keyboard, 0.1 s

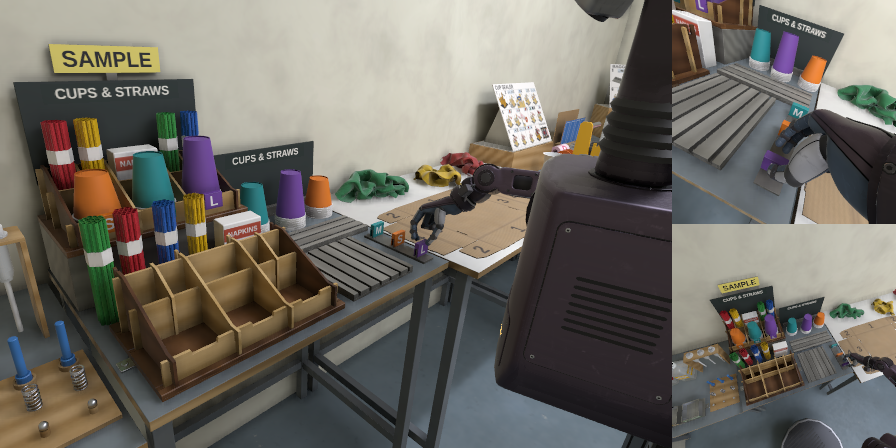R 225 416 919, -30 91 -28, -69 0 72, 23, tips 13 21 104, 20 58 105, 5 57 105, -8 34 56, -18 33 50. Base. Camera 452, 2 39 92, 100 -5 0

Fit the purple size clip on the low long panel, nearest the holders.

> f2 x7 thumb 0 1 0 index 0 -2 0 middle 0 -1 1
